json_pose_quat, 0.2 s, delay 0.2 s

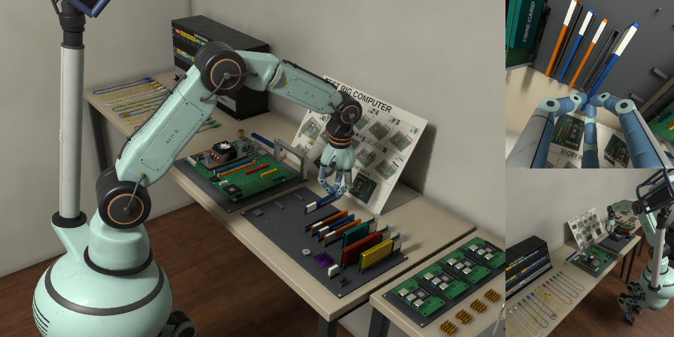R 508 -159 86, 0 0 -100, 1 100 0, 2, tips 0 -13 146, 6 4 145, -4 4 146. Base. Camera -385 -991 891, 50 69 -52, 81 -59 0
{"arm": {"position": [0.508, -0.159, 0.086], "rotation": [0.002, 0.004, 1.000, 0.000], "gripper": 0.002, "thumb": [0.000, -0.013, 0.146], "index": [0.006, 0.004, 0.145], "middle": [-0.004, 0.004, 0.146]}, "base": [0.000, 0.000, 0.000]}

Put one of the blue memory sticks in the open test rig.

{"arm": {"position": [0.501, -0.082, 0.124], "rotation": [-0.010, 0.004, 1.000, -0.005], "gripper": 0.008, "thumb": [0.000, 0.005, 0.136], "index": [-0.012, -0.008, 0.131], "middle": [0.015, -0.008, 0.129]}}
